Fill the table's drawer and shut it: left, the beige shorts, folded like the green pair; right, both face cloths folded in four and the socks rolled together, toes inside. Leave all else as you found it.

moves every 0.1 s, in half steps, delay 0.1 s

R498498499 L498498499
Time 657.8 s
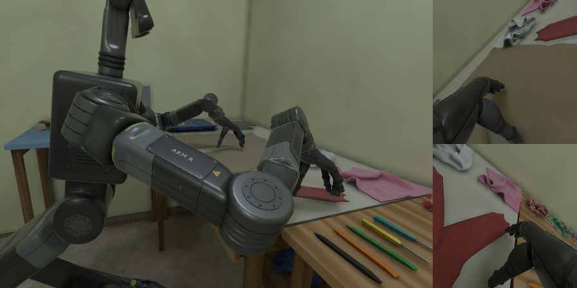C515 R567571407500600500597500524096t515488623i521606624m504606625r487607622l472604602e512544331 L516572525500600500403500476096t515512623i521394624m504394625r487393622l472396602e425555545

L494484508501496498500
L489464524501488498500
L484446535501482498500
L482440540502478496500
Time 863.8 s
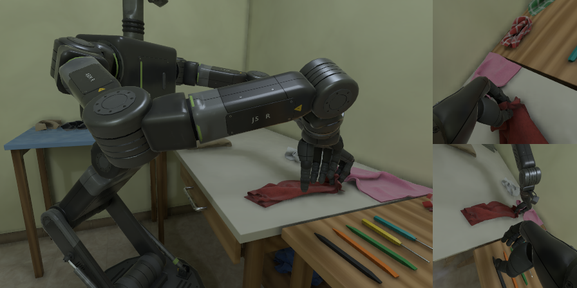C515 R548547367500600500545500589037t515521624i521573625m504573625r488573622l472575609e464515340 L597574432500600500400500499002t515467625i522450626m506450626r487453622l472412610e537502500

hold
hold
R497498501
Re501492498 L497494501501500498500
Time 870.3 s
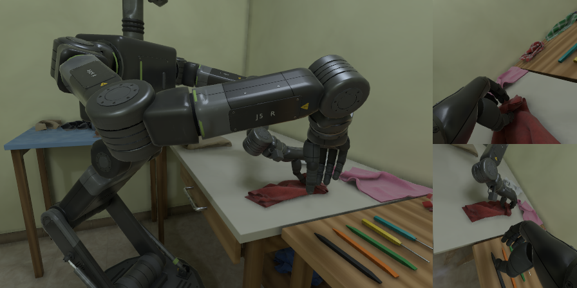C515 R548547366500600500544500590037t515521624i521573625m504573625r488573622l472575609e465513340 L577572431547588505413547491038t515479625i521427626m504426626r486423624l473417611e535508498

L499494502496500518500t500503500i500497500r502498498
L499494502497500521500t500499500l499497498
L499494502497500525500t500499500l499497498
L499494502497500525500l499497498
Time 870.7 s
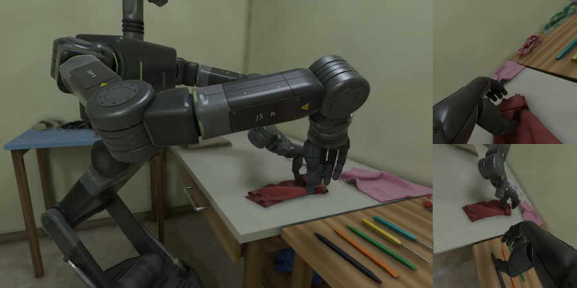C515 R548547366500600500544500590037t515521624i521573625m504573625r488573622l472575609e465513340 L576572431535594504407535490058t515490624i521417625m504417625r488417621l473418611e536505500

L497494501497500527500l499497498
L493496501497500527500l499496498
L493496501497500525500l499496498e502488505
L493496501497500525500l499496498
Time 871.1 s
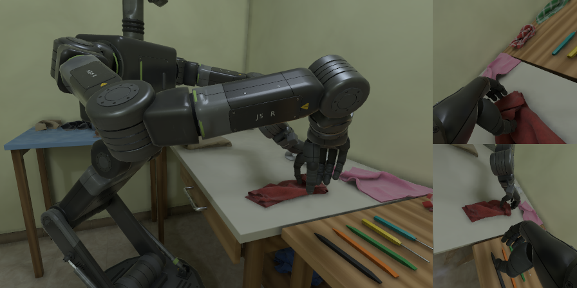C515 R548547366500600500544500590037t515521624i521573625m504573625r488573622l472575609e465513340 L575571431516599502402516489057t515489624i521417625m504417625r488416621l473418611e537504503

L493496501497500525500l499497498
L488496501497500521500l499497498
L487496500500500515500l499497498
L482496501499498513500l499496498
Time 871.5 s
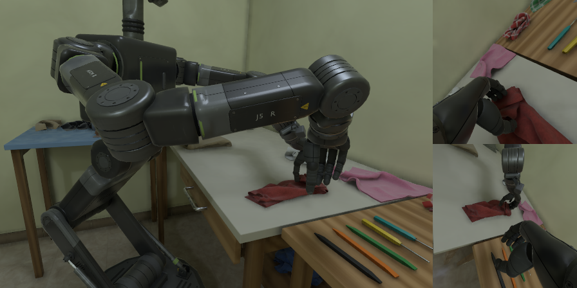C515 R548547366500600500544500590037t515521624i521573625m504573625r488573622l472575609e465513340 L573571431499600500401499489057t515489624i521417625m504417625r488416621l473418611e537502505

L480496500499498513500l499496498
L478498501499498513500l499496498
L477498498499498513500l499497498
L477498498499498513500l499497498
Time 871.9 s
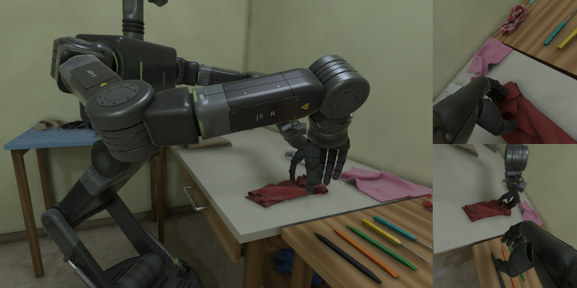C515 R548547366500600500544500590037t515521624i521573625m504573625r488573622l472575609e465513340 L569571430490599499401490488057t515489624i521417625m504417625r488416621l473418611e537502505

L477498498498498510500l499497498
L478498499498498510500l499496498
L478498499499500513500l499496498
L482498501499500513500l499496498
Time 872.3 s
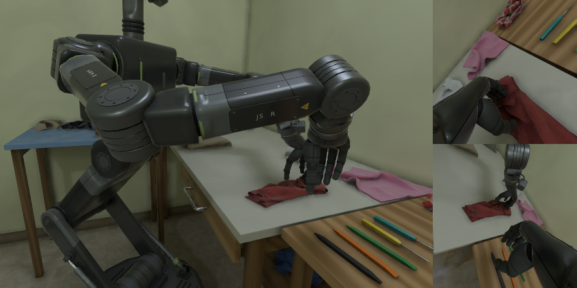C515 R548547366500600500544500590037t515521624i521573625m504573625r488573622l472575609e465513340 L564571430482598497403482486057t515489624i521417625m504417625r488416621l473418611e537503505

L487494500500498511500l499497498
L489484500499498502500l499497498
L488468497501500494500l499497498e503478499
L489452500500500489500l499496498
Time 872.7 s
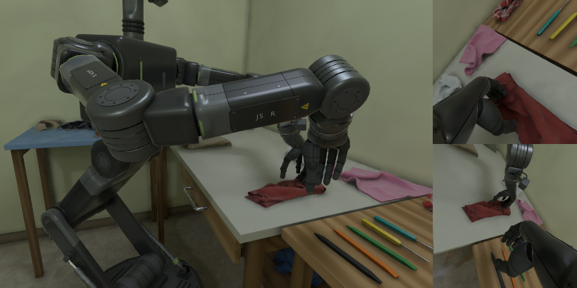C515 R548547366500600500544500590037t515521624i521573625m504573625r488573622l472575609e465513340 L561570429476597496404476486057t515489624i521417625m504417625r488416621l473418611e537503505

L491444500500500489500l499496498
L495462502501500492500l499496498
L497484501l500496498
Ll500497498
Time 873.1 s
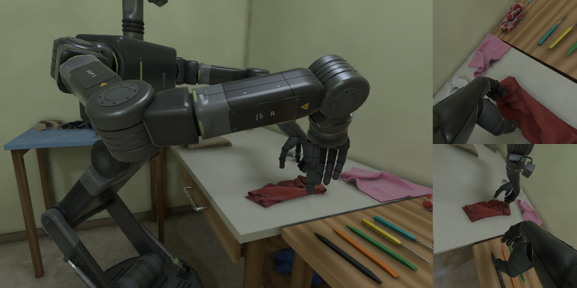C515 R548547366500600500544500590037t515521624i521573625m504573625r488573622l472575609e465513340 L560561429483599497403483486057t515489624i521417625m504417625r488416621l473418611e537497506

Ll499497498
Ll499497498
Ll499496498
Ll499496498
L497498501l499496498
hold
Ll499497498
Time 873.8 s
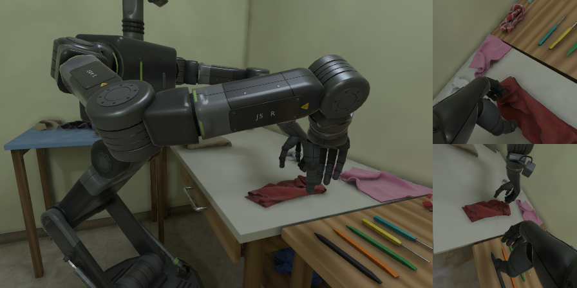C515 R548547366500600500544500590037t515521624i521573625m504573625r488573622l472575609e465513340 L559561429483599497403483486057t515489624i521417625m504417625r488416621l473418611e537497505

Ll499497498
Ll499497498
L502498501t500495500i500505500m500505500r500505500l499497498
L505498502l499502498
L510498502499500502500t500495500i500505500m500505500r500505500
L512498503t500493499i500504499m500501500
L512498503t500499500i500501500m500501500l500496499
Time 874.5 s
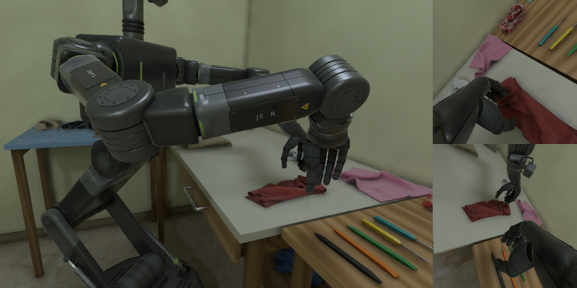C515 R548547366500600500544500590037t515521624i521573625m504573625r488573622l472575609e465513340 L561561429483598497403482486048t515485624i521422626m504422625r488421621l473421610e537497505

L509498504500502500500l500499500
L511498505l500501500
L511498505
L510498502499500502500
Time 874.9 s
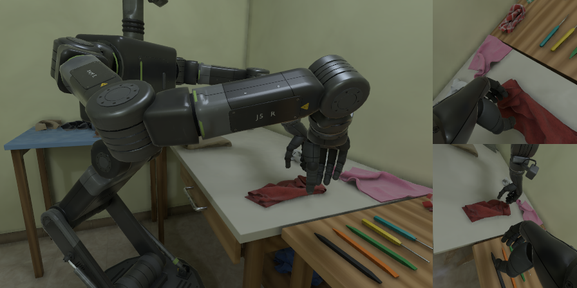C515 R548547366500600500544500590037t515521624i521573625m504573625r488573622l472575609e465513340 L563561430482598498403482487046t515483624i521423625m504423625r488422621l473419609e537497506

L510498502
L510498502500502500500
L512498503500502500500
L512498503
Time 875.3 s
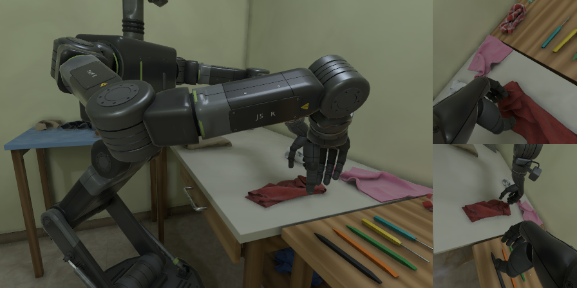C515 R548547366500600500544500590037t515521624i521573625m504573625r488573622l472575609e465513340 L566561430481598497403481487046t515483624i521423625m504423625r488422621l472420609e537497506

L511498505
L509498504499502502500
L509498504
L510498502
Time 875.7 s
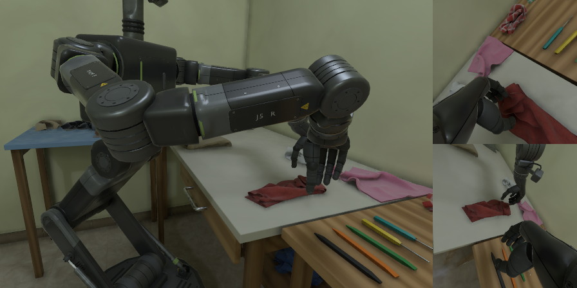C515 R548547366500600500544500590037t515521624i521573625m504573625r488573622l472575609e465513340 L568561430480598498403480488046t515483624i521423625m504423625r488422621l472420609e537498506

L510498502
L510498502
L510498502499502502500
L512498503
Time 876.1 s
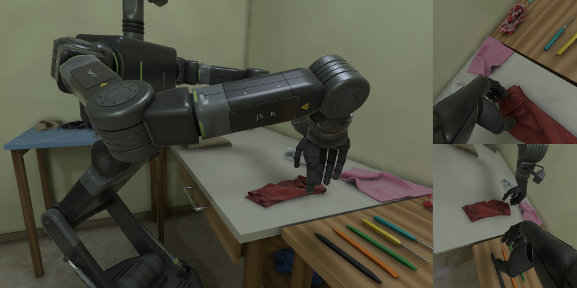C515 R548547366500600500544500590037t515521624i521573625m504573625r488573622l472575609e465513340 L571561431480598497403480489046t515483624i521423625m504423625r488422621l472420609e537498506

L512498503
L510498502
L510498502500502500500
L510498502499502502500e501494494
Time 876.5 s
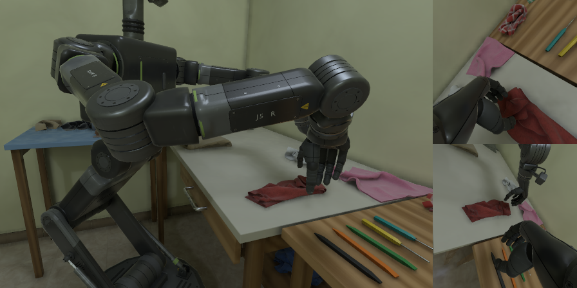C515 R548547366500600500544500590037t515521624i521573625m504573625r488573622l472575609e465513340 L573561431479598497403479489046t515483624i521423625m504423625r488422621l472420609e537498506

L510500502
L512498503
L509500504502502501500
L510500502501502503500
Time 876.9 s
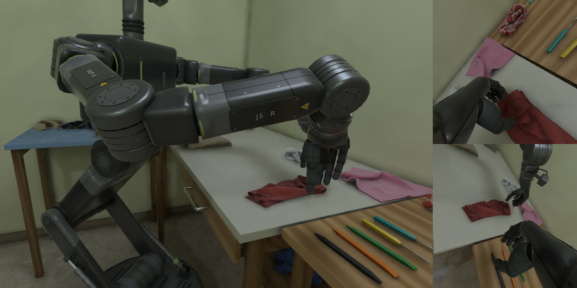C515 R548547366500600500544500590037t515521624i521573625m504573625r488573622l472575609e465513340 L576561431478598497403478490046t515483624i521423625m504423625r488422621l472420609e537497506

L510500502499502502500
L512500503499502502500
L511498505
L510500502499502502500
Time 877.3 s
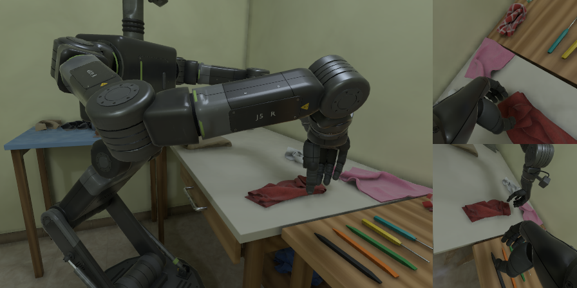C515 R548547366500600500544500590037t515521624i521573625m504573625r488573622l472575609e465513340 L578562432476597498403476492046t515483624i521423625m504423625r488422621l472420609e537498505

L508502501
L508506501
L506506501499500502500
L507506503
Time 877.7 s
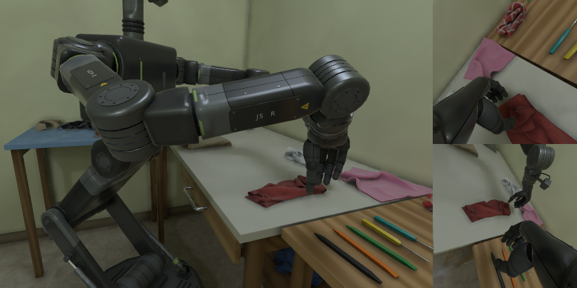C515 R548547366500600500544500590037t515521624i521573625m504573625r488573622l472575609e465513340 L580563432475597498403475493046t515483624i521423625m504423625r488422621l472420609e537498504

L505506502
L505506502500502500500
L504508500
L504508500501502503500
